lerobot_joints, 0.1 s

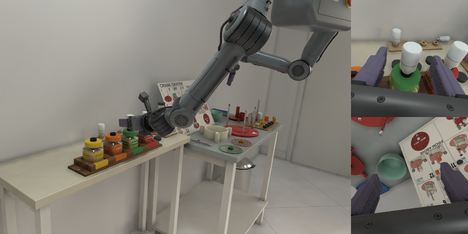R joints 17 0 -24 92 2 -93 22, 546 -85 1051, 28 0 -96, 0 100 0, 94. L joints -45 37 5 76 22 34 -130, 264 588 948, 97 9 -24, 10 -100 0, 69. Torso joints 646. Base. Camera -638 964 1220, 82 -52 -24, -52 -85 7
{"right_j1.pos": 16.9, "right_j2.pos": -0.3, "right_j3.pos": -24.1, "right_j4.pos": 91.9, "right_j5.pos": 1.9, "right_j6.pos": -92.8, "right_j7.pos": 22.2, "right_grip.pos": 100, "left_j1.pos": -45.3, "left_j2.pos": 36.9, "left_j3.pos": 4.8, "left_j4.pos": 75.8, "left_j5.pos": 22.3, "left_j6.pos": 34.2, "left_j7.pos": -130.1, "left_grip.pos": 74, "t1.pos": 646.2, "forward.pos": 0.0, "left.pos": 0.0, "turn_left.pos": 0.0}

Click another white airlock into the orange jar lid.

{"right_j1.pos": 16.8, "right_j2.pos": -0.3, "right_j3.pos": -24.2, "right_j4.pos": 92.0, "right_j5.pos": 1.9, "right_j6.pos": -92.8, "right_j7.pos": 22.2, "right_grip.pos": 100, "left_j1.pos": -47.1, "left_j2.pos": 37.1, "left_j3.pos": 5.2, "left_j4.pos": 77.0, "left_j5.pos": 22.4, "left_j6.pos": 33.7, "left_j7.pos": -129.8, "left_grip.pos": 74, "t1.pos": 646.3, "forward.pos": -0.1, "left.pos": 0.1, "turn_left.pos": 0.0}
